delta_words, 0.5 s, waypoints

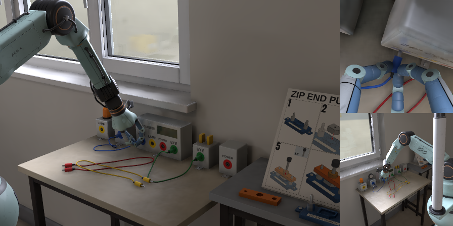R -146 608 1565, 35 90 25, 66 -5 -75, 5, tips 0 -14 145, 4 7 144, -6 7 143. Base. Camera 653, -1 30 95, 100 3 0

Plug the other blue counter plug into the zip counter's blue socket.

R right 12 down 2 away 14 tipaway 0 open 29t500531478i469477465m531479469 B500500500
